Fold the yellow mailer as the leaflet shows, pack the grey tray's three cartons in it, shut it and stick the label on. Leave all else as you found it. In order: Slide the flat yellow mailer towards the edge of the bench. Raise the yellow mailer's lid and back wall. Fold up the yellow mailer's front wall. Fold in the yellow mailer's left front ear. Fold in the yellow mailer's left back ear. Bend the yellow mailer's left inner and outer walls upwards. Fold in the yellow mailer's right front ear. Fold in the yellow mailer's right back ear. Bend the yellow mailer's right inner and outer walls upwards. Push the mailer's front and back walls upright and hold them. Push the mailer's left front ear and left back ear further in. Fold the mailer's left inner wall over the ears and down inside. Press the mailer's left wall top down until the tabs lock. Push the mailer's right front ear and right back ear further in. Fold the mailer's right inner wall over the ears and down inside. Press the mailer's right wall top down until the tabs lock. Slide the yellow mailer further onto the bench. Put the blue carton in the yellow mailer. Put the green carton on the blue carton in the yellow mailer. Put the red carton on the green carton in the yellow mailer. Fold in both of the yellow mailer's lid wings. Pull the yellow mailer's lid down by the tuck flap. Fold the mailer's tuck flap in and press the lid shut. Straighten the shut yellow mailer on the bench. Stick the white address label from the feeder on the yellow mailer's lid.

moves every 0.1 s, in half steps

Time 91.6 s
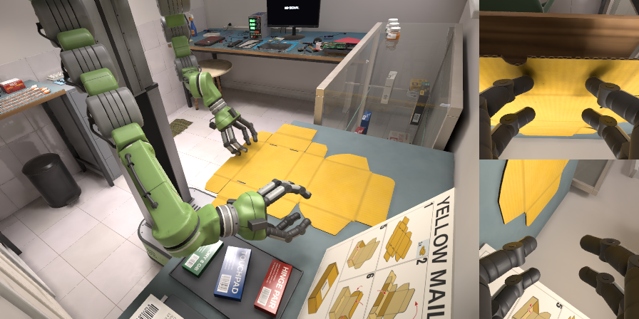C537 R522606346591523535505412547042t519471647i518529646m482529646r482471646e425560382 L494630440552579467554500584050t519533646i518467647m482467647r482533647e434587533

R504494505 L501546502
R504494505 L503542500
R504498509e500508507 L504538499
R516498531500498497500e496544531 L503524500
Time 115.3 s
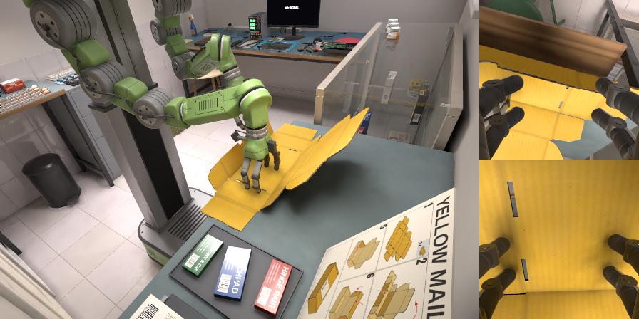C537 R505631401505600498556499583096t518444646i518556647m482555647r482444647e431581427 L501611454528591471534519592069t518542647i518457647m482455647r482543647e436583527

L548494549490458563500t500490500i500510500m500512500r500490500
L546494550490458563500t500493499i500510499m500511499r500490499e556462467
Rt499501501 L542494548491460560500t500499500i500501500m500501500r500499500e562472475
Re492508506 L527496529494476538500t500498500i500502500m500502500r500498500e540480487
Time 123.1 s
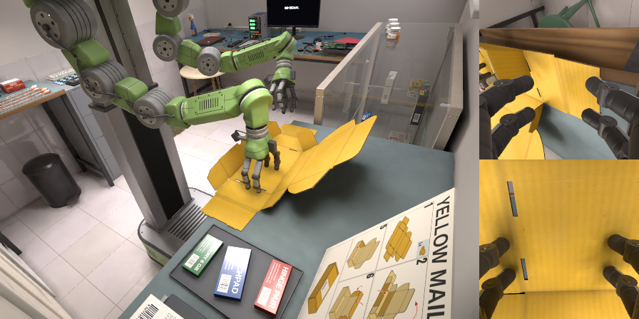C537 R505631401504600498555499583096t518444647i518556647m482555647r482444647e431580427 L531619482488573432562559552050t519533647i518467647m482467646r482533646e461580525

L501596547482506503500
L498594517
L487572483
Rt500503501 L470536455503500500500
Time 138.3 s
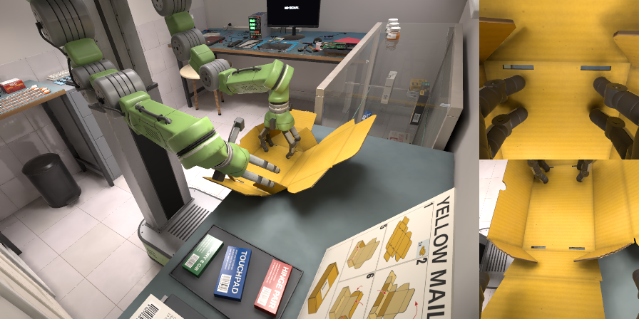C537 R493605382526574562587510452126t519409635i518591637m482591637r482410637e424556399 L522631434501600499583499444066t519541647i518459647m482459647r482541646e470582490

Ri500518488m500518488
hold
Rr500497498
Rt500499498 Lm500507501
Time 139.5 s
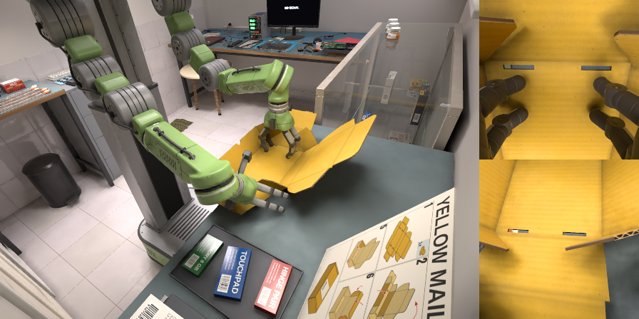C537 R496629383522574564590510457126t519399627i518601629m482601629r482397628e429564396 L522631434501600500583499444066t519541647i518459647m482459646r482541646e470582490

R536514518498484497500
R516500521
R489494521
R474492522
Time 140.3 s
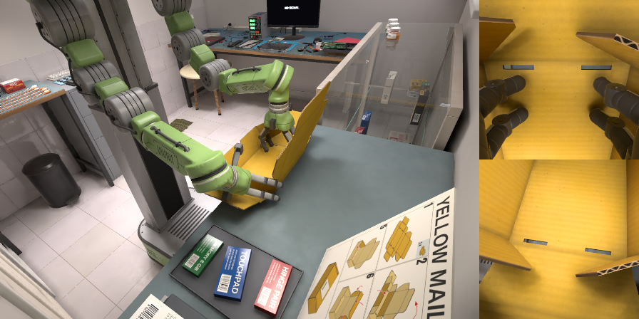C537 R491629390525575562592501462126t519399627i518603628m482601629r482397628e423570404 L522631434501600500583499444066t519541647i518459646m482459646r482541646e470582490

R493526513491502479500
R499520516492510483500 Li500510501
R505514519496516491500
R510510523499522496500i500499501e470532536 Lm500506502
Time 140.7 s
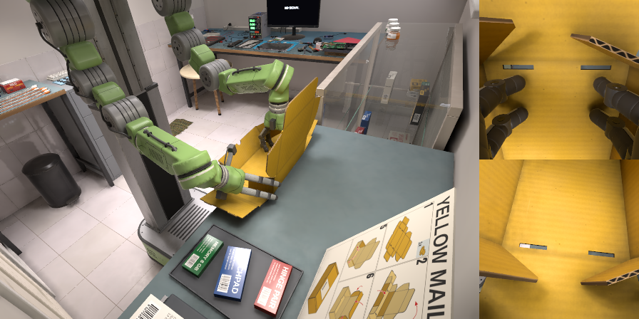C537 R492632393538574555588489453126t519399627i518604627m482601629r482397628e415578412 L522631434501600500583499444066t519541647i518459647m482459647r482541646e470582490

R511506521500522500500t500503502m500496502r500504502e474526532 Li500511501
R510500513502514503500t500509507m500490506r500511506e489510516
R508494504504504505500t500512510m500487509r500513509e506496498
R509492498505500506500t500512510m500487509r500513509e513490490
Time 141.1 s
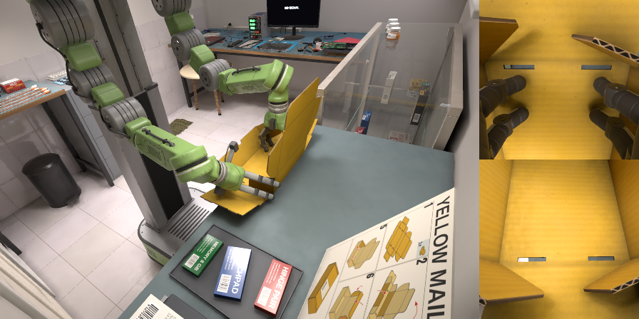C537 R493631395542574553583492445126t519408634i518605627m482591636r482408635e412581415 L522631434501600500583499444066t519541647i518459647m482460647r482541646e470582489

R510490497503500508500t500499499m500489507r500512508 Lm500505501
R510490497502500506500m500498501r500513508 Li500510500
R510490500502500506500t500503501i500496503m500496502r500504501
R509488498505502506500t500510506i500491507m500489505r500507502 Lm500505501
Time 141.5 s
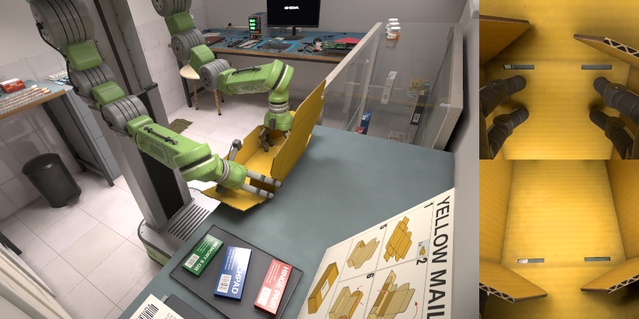C537 R494629394539574554583497444126t518408635i518603628m482586639r482420643e414578413 L522631434501600500583499444065t519541647i518459647m482460647r482541646e470582489

R510488497505502506500t500514509i500486511m500482508r500512504
Ri500486510m500481508r500513505 Lm500504501
Rt501510506i500486509m500483507r500513505
R505500504t501512506i500484508m500485505r500512505
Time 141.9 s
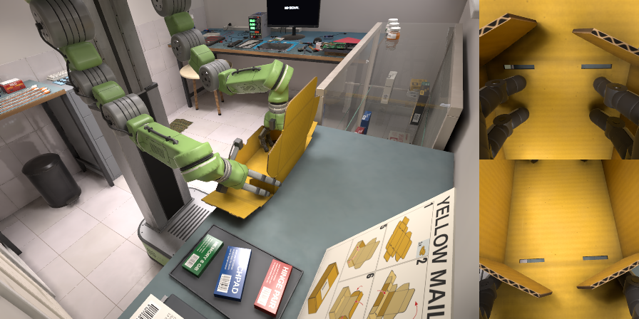C537 R494628393538574555583499444126t517417641i518594635m482567648r482434648e415577412 L522631434501600500583499444065t519541647i518460647m482460646r482541646e470582490

Rt501512506i500485507m500489504r500510504 Li500509500m500503501
Rt501511505i500486506m500490503r500508503
Rt501511505i500487506m500488504r500510503
Rm500487503r500511502 Lm500502502
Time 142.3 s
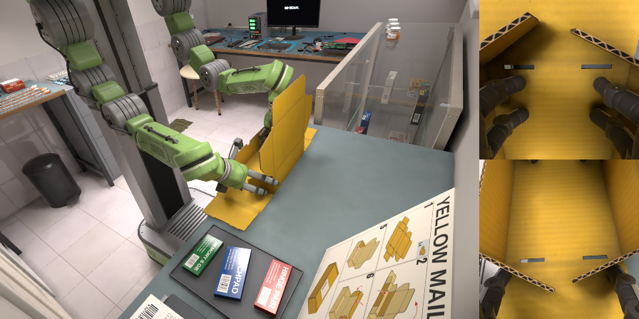C537 R494627393538574555583500444126t518425645i518586638m482559651r482440651e415577412 L522631434501600500583499444065t519541647i518459646m482460646r482541646e470582490

Rt501510504i499488506m500488502r500513502
Ri499490506m500494500r500508501
Rt500506503i500493504m500500499r500502500 L497518502
Rt500505502i500495503m500504498r500498499 L498480501496496495500
Rt500504502i500495503m500507498r500495498 L501436502i500507501m500500502
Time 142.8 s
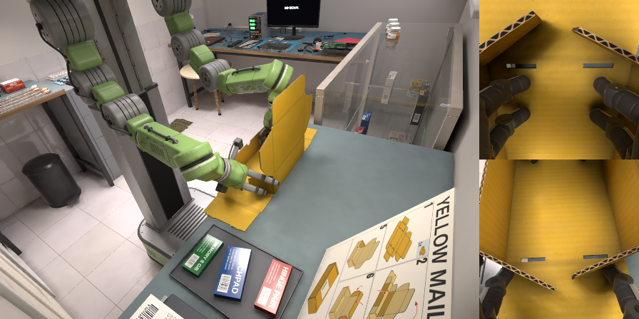C537 R494627393538574556583500444126t519425646i518587638m482558650r482441650e415577412 L521630434501600500583499444059t519541647i518466647m482461648r482541646e470582490

Rt500503502i500496502m500508498r500494498 L508400507496496495500i500496500m500499500
Ri500496503m500507498r500493498 L509396518499492498500t500497500i500501500m500505499r500497500
Ri500496502 L512412529497476500500t500495499i500500499r500495500
Rm500503499r500496499 L518438537494454502500t500495500m500505499
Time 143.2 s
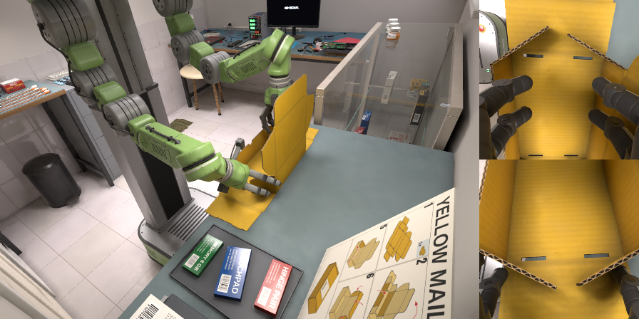C537 R495628394537574556583500444126t519424646i518588638m482566648r482434648e415577412 L524610436503600498587496452056t519539647i518467647m482464647r482539646e471574490

Rt500502501m500502499r500497499 L524468542492430503500t500495500r500495500
Rm500502499 L527490545491412504500t500499500i500501500m500502499r500499500
Rr500498499 L525500546489402506500t500493499i500511499m500512498r500489499
Ri500496503 L525502546489402506500t500498500i500500501m500501500r500497500
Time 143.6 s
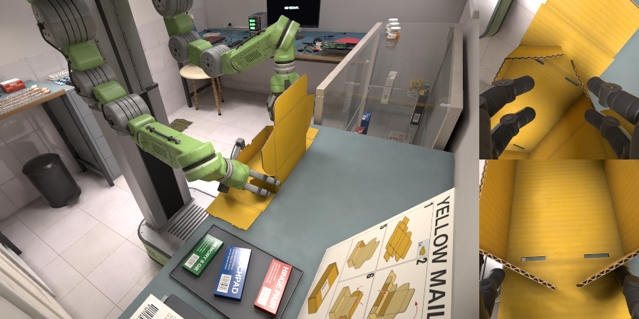C537 R495628394537574556583500444126t519423646i518588638m482568647r482431647e415577412 L529606445503600492599498510049t519534646i518469646m482469646r482535646e472571497

Rm500501500 L525502546489402506500t500494499i500506499m500506499r500493499
Ri500496502 L527502545489404506500t500502501i500494501m500494501r500502501
L527508545491412504500t500502500i500496500
L526518548492426503500
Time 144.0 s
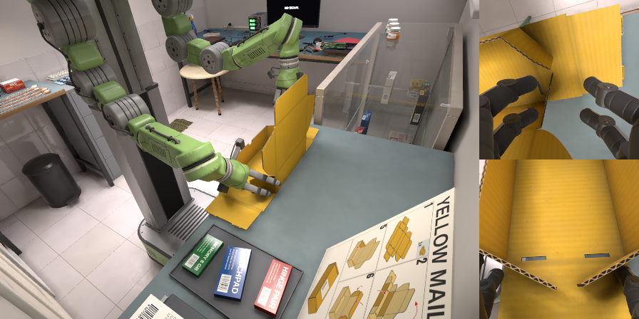C537 R495628394537574556583500444126t519424646i518589637m482569647r482431647e415577412 L535607454506599488570505572047t519532647i518469647m482469646r482531647e471571503

Re502502499 L522538541496456501500m500498500e491502524
L517556529
L508562517
L498554501
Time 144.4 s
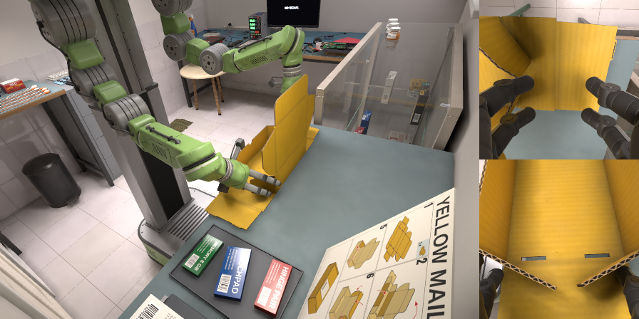C537 R495628394537574556583500444126t519424646i518589637m482569647r482431647e415577412 L539618461508599487554507584050t519533646i518467647m482467647r482532647e469573507

L487530483
L477510470
L473500465i500499500
L474500462
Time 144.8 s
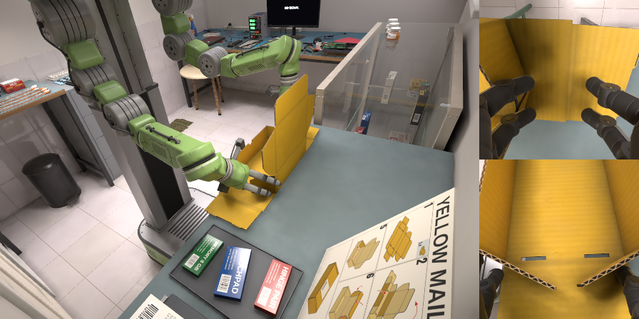C537 R495628394537574556583500444126t519423646i518589637m482569647r482431647e415577412 L536622455508599487555506583049t519533646i518468646m482468646r482532647e467575506

L475498461
L476498465
L485500481i500498500m500498500
L498498501
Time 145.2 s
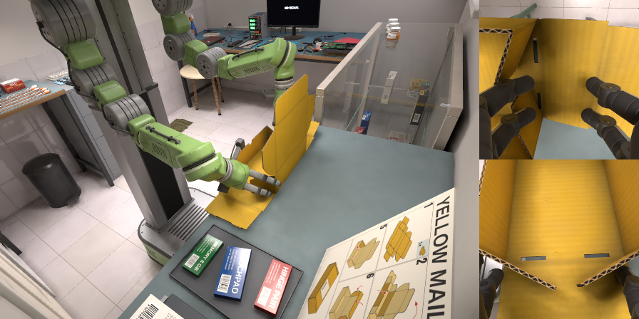C537 R495628394537574556583500444126t519423646i518589637m482569647r482431647e415577412 L531622448508599487555506583050t519533646i518468646m482468646r482532647e466575503

L517490532
L531482560m500498501
L528482577m500499500
L519484581m500501500
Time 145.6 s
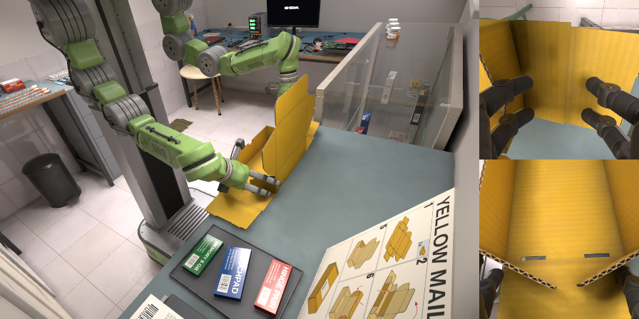C537 R495628394537574556583500444126t519423646i518589637m482569647r482431647e415577412 L536619459508599487555507583051t519533646i518466646m482466647r482532647e467574507

L513486583i500501500m500501500
L510488576
L505492546
hold
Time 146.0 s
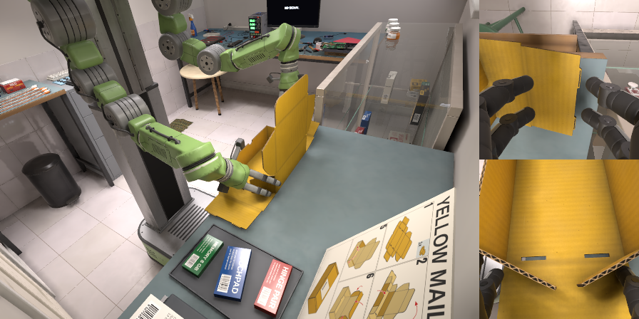C537 R495628394537574556583500444126t519423646i518589637m482569647r482431647e415577412 L539617473508599487555507583050t519533646i518467646m482467647r482532647e466574513

hold
hold
hold
hold
L497498502
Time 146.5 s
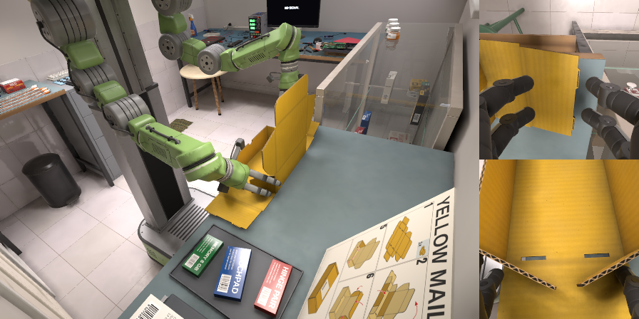C537 R495628394537574556583500444126t519423646i518589637m482569647r482431647e415577412 L539617473508599487555506583050t519533646i518467646m482467647r482532647e466574513

hold
hold
L496498505494500502500
L483500528468508507500
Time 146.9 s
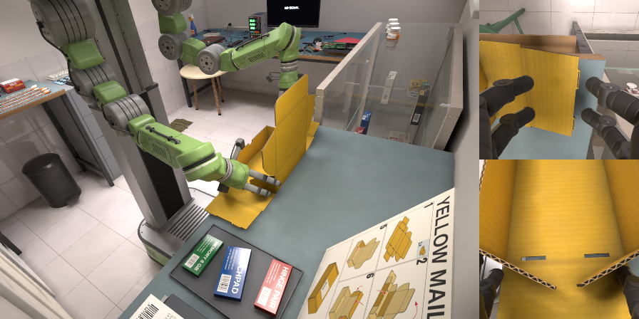C537 R495628394537574556583500444126t519423646i518589637m482569647r482431647e415577412 L538617473508599486555508583050t519533646i518467646m482467647r482532647e465574513

L470500550440516513500
L463502561427520516500
L467508558428518515500
L482534546450512510500
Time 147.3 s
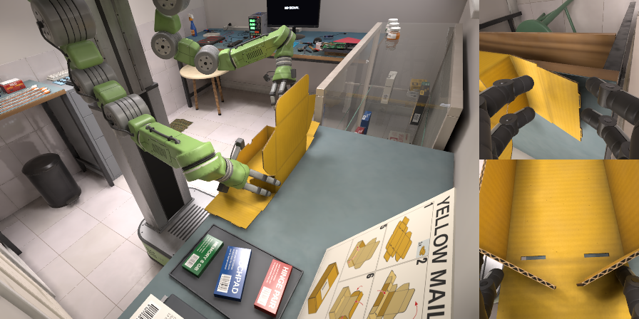C537 R495628394537574556583500444126t519423646i518589637m482569647r482431647e415577412 L531617483494581442561549562050t519533646i518467646m482467647r482532647e459578525

L493558528476506505500
L488556497491502502500
L475544471
L465526454
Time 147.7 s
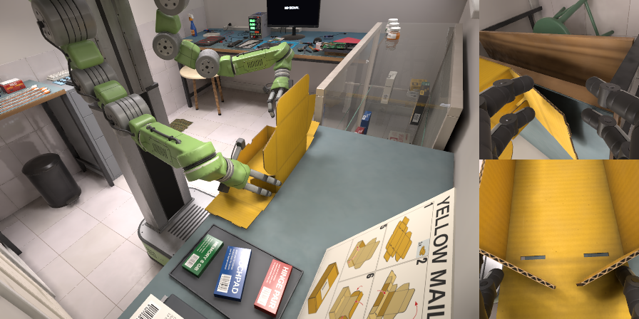C537 R495628394537574556583500444126t519423646i518588637m482569647r482431647e415577412 L529628483490574433561557554050t519533646i518467646m482467647r482532647e457582526

L463510448504500499500
L470472457510498497500
L479438466516494495500
L479422466522492493500e480486490
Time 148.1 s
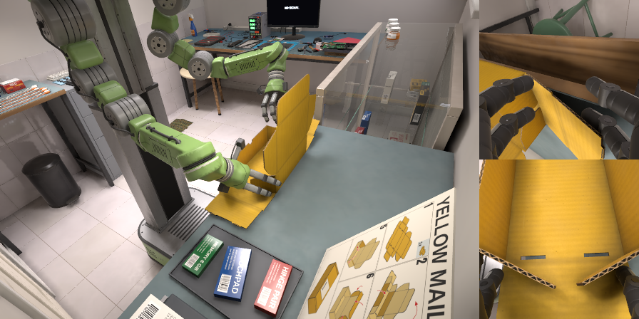C537 R495628394537574556583500444126t519423646i518589637m482569647r482431647e415577412 L523623474493579438561552559050t519533646i518467646m482467647r482533647e451582524

Re502504499 L474424459526490491500e486482488
L471432452528490491500
L467440444528492491500r500500499
L463452438528492491500
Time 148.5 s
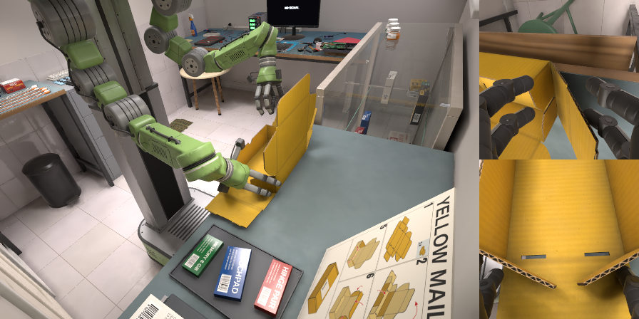C537 R495628394537574556583500444126t519423646i518590637m482569647r482431647e416577412 L517609464503590456560534573050t519533646i518467646m482467647r482534647e448577521

L457462434528492491500
L454474430527494492500e511486461
L458484432525494493500r500498500e516492455
L473492458516496495500
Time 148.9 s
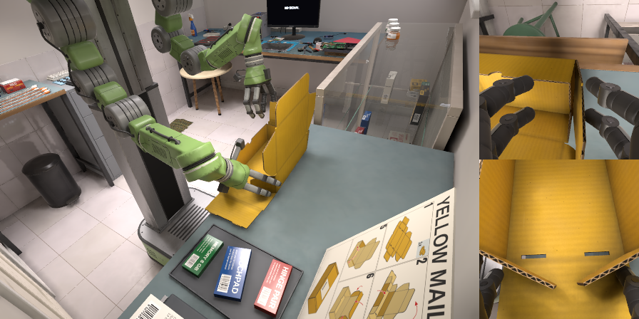C537 R495628394537574556583500444126t519423646i518589637m482569647r482431647e415578412 L509604450511596475557514581050t519533646i518467646m482467647r482535646e450574514

L494494492504500499500r500497500
L522484539488504504500
L548474572474506509500r500497500
L570484582465504520500
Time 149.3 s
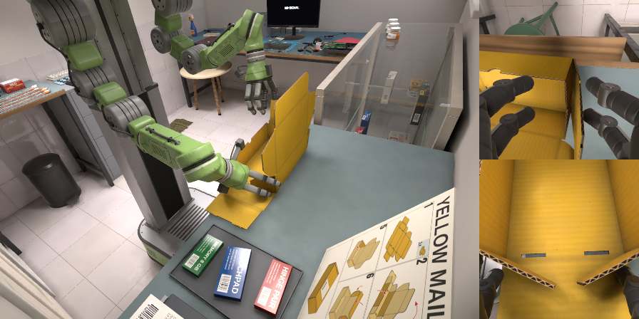C537 R495628394537574556583500444126t519423646i518589637m482569647r482431647e415578412 L512600455508595470558520579050t519533646i518467646m482467647r482533647e451573516

L584502577461502528500t500498500i500502500m500503500r500499500
L592516568459500532500t500492500i500508500m500509500r500501500
L595524561457498533500t500489500i500512500m500512500
L595526561457498533500t500498500i500503500m500504500r500495500
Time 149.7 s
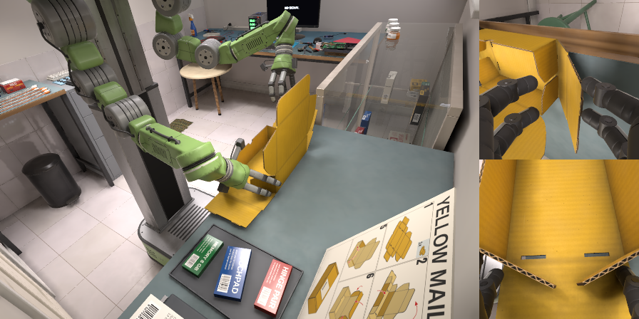C537 R495628394537574555583500444126t519423646i518589637m482569647r482431647e415578412 L531603469487581443549555567038t519527646i518473646m482473647r482533647e465570521

L587524557460498530500t500490497i500515495m500515495r500479495
L554512537476496518500t500481493i500528489m500528488r500464488
L518502514492498506500t500499501i500500501m500501501r500501501
Lt500503503i500493504m500493504r500507504
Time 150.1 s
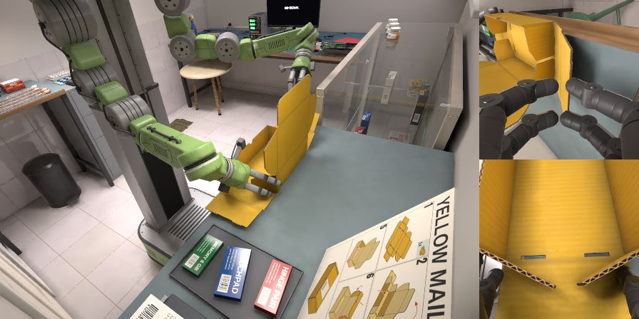C537 R495628394537574555583500444126t519423646i518589637m482569647r482431647e415578412 L544605477477565428539574555004t519513643i518493641m482493641r482508641e480567525

Lm500486506r500512506
L495500496
hold
L502516506498498501500
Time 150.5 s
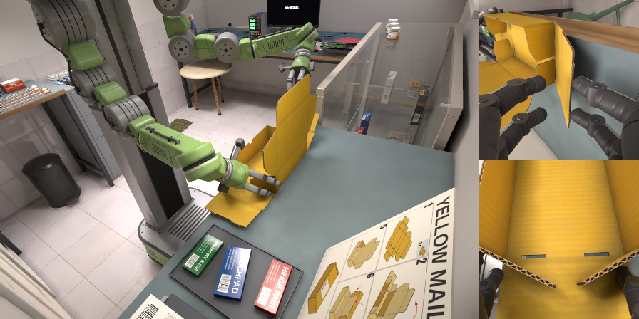C537 R495628394537574555583500444126t519423646i518589637m482569647r482431647e415578412 L543605477477566428539574555025t519521647i518479646m482480646r482521647e480567525

L506540518492498503500
L509558526488498507500
L511566527486498508500
L501560512490498507500
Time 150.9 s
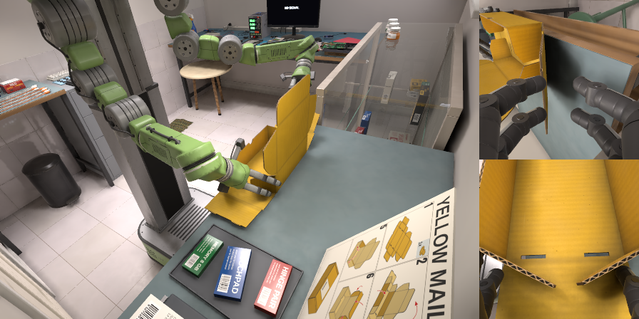C537 R495628394537574555583500444126t519423646i518589637m482569647r482431647e415578412 L545616481475559423535579550025t519521647i518479646m482479647r482521647e484571528

L482550483495498504500
L474518459506500495500t500505500i500495500m500494500r500506500
L478472451521504484500t500511500i500489500m500489500r500511500
L485438444533508477500t500511500i500488500m500488500r500512500
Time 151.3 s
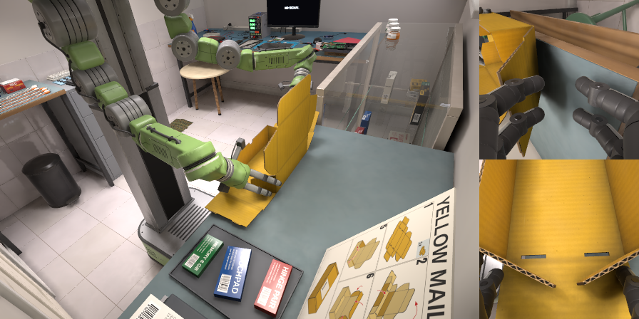C537 R495628394537574555583500444126t519423646i518589637m482569647r482431647e415578412 L542620475476563426538576553034t519525647i518476647m482475647r482525647e479574525

L487436434541510474500i500489500m500492500
L485446428542510473500t500503500i500492500
L482454423543508474500i500496500
L473466422542502476500i500499500e483488445
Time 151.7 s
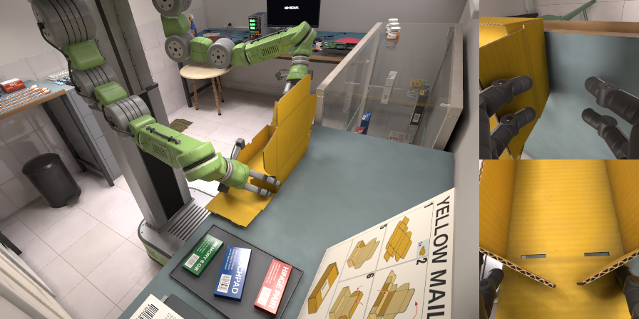C537 R495628394537574555583500444126t519423646i518589637m482569647r482431647e415578412 L539610461486586451554548569051t519533647i518465647m482467647r482533647e475570514

Re503492498 L466474426540498477500e479496443
L461490432534496482500
L460504438527496487500
L463524448523496490500i500500501
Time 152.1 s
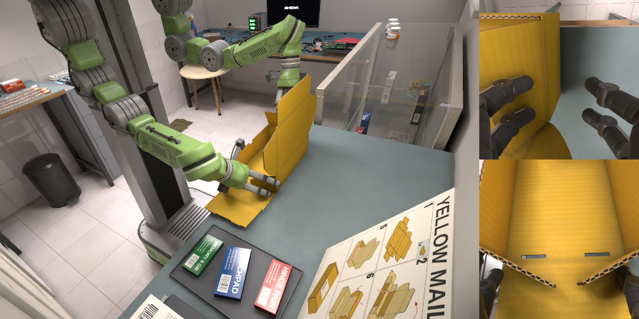C537 R495628394537574555583500444126t519423646i518589637m482569647r482431647e415577412 L532607446500597474557521579048t519533647i518468646m482467647r482533647e470569504

L468540459520496490500i500498501
Rt500501501i500498502 L474548469517496489500t500499500i500498501m500501500r500498500
Rt500499500i500499500 L483542481511498491500i500496501
Rt500499499i500501499m500501500r500499500 L490536490506498495500i500500501m500502500
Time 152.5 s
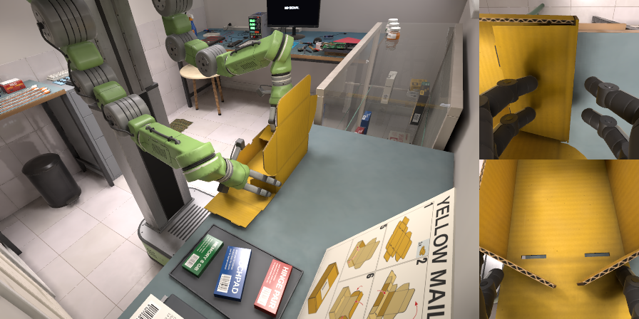C537 R495628394538574556583500444126t519422646i518590637m482569647r482431647e415577412 L527616439508599487556506583045t519532647i518471646m482468647r482532647e467572498

Rt500499499i500502498m500502500r500498500 L496536498t500494499i500508499m500509499r500492499
Rt500498498i500502498m500503500r500497500 L498536504502500499500t500487496i500519495m500518495r500482495
Rt500497498i500503498m500503500r500497500 L500534507503500498500t500483495i500524493m500524493r500476493
Rt500492495i500508495m500513494r500487494 L500534507503500498500t500492498i500514497m500511497r500489497
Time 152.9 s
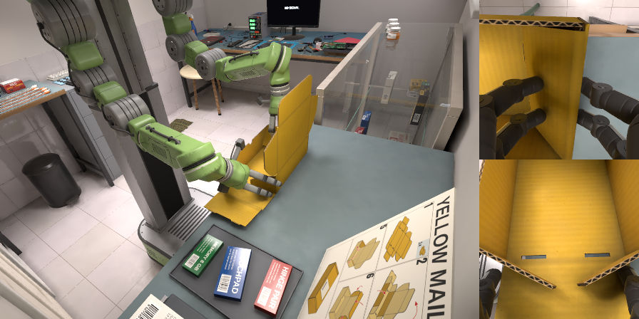C537 R495628394537574556583500444126t519420644i518592634m482572647r482427647e415577412 L527622439509599490555504583026t519522644i518480644m482483643r482522644e466574498

Rt500488492i500510494m500518489r500482489 L497532502t500505503i500493503m500490504r500506503
Rm500516489 L496528501502500499500t500509504i500485504m500483505r500510504
Rt500495495r500490493 Lt500509503i500483504m500484504r500511504
Ri500501499 Lt500503501i500490502m500495501r500504501
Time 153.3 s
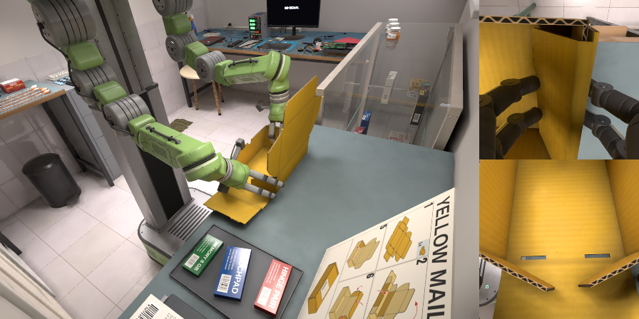C537 R495628394537574555583500444126t519409636i518602629m482589637r482411637e415577412 L527627439510599491555502583040t519528647i518471647m482473647r482528647e466576498

Ri500498501 Lt500499500i500495501r500500499
Ri500497502 Lt500498499m500502500r500498499
Ri500496502m500501500 L500500503i500501500m500503500
Ri500496502 Li500503499r500499500
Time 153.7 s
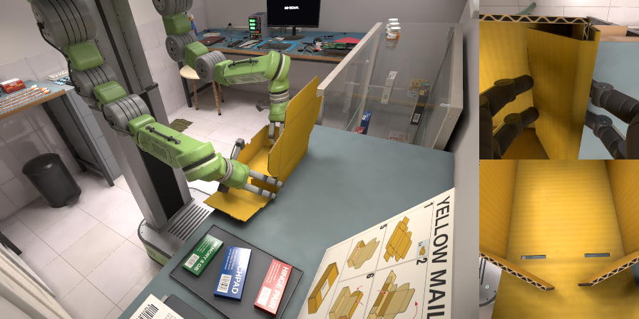C537 R495628394537574555583500444126t519409635i518598631m482591635r482409636e415577412 L527627439510599491555502583044t519527647i518467648m482471647r482528647e465576498

R497496502i500495502 Li500504499
R496496505i500496502 Li500505499m500503499
Ri500497502 Li500505499
hold
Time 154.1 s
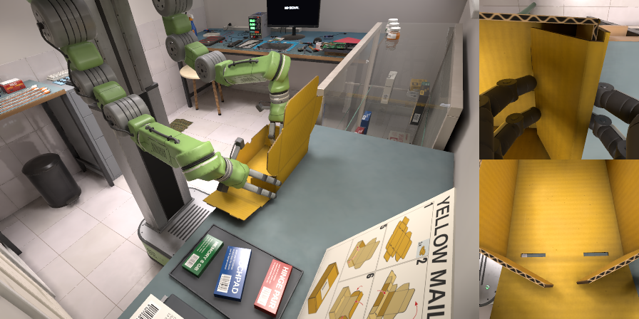C537 R494628394537574555583500444126t519409635i518592634m482591635r482409636e415577413 L527627439510599491555502583041t519527646i518470647m482473646r482527647e465576498

Ri500498501 Li500504499
Ri500498501
R501500504i500498501 Lt500497499i500505499m500504499r500496499
R510502510500502500500 L500502503502502499500t500492498i500512497m500511497r500488497
R517502515 L500504503t500486496i500519494m500519494r500480494
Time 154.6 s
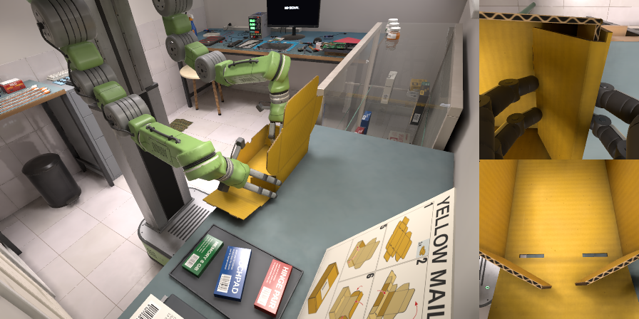C537 R495628395538574555582500443126t519409635i518591635m482591635r482409636e415577413 L527628440511599491556501583036t519526646i518474646m482476646r482525646e465577498

R515500516 L498504501502502499500t500487496i500518495r500481494
R511500517i500498501 L498502501502502499500t500492498i500509498m500509498r500487496
R509500521t500501501i500498502 Lt500496500i500500502m500501501r500493499
R509502521 Li500499501r500492498
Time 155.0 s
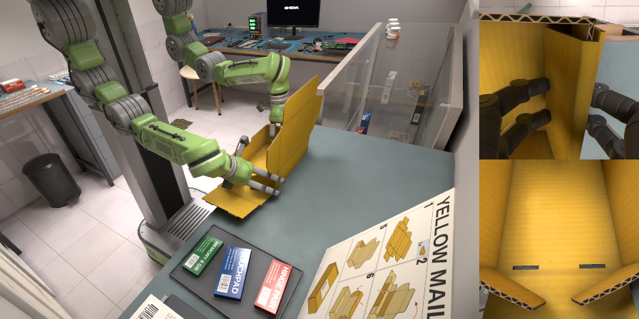C537 R498628397539574555582500443126t518407634i518592634m482591635r482409636e416577414 L528628440512599493557499582022t519522645i518484644m482485644r482521645e466577498

Ri500497503 L496502498t500496499i500498501m500499501r500492498
Rt500504503i500495504 L497502500t500489496i500509496m500505498r500483494
Rt500504502i500495503m500495502r500504502 L500502503495502504500t500481492i500520491m500515493r500472488
Rt500507504i500490506m500490505r500510505 L501500504489502506500t500475489i500527486m500524488r500465482
